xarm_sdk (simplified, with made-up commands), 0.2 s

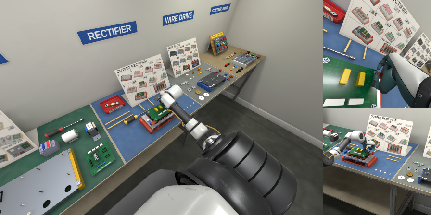R 503 -451 85, 8 -3 -100, 95 -29 8, 6, tips 18 32 107, 18 63 108, 6 43 74, -10 40 65, -22 39 59. Base. Head -40 48. Camera 51 -56 699, 51 -43 -74, -64 -77 0
arm.set_servo_cartesian([502.9, -451.4, 84.8, 175.4, 0.3, 73.1])
arm.set_gripper_position(56)
arm.move_thumb(17.7, 31.8, 106.5)
arm.move_index(17.8, 62.8, 107.7)
arm.move_middle(6.4, 43.4, 73.9)
arm.move_ring(-10.1, 39.5, 64.8)
arm.move_little(-21.5, 39.0, 59.0)
base.move(0.0, 0.0, 0.0)
head.move(-39.9, 47.8)

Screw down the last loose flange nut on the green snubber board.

arm.set_servo_cartesian([503.6, -450.0, 86.2, 175.1, -0.2, 95.1])
arm.move_thumb(17.8, 31.9, 106.5)
arm.move_index(17.8, 63.0, 107.6)
arm.move_middle(6.4, 43.6, 74.4)
arm.move_ring(-10.1, 40.5, 65.8)
arm.move_little(-20.7, 38.9, 58.6)
base.move(-0.1, -0.1, 0.0)
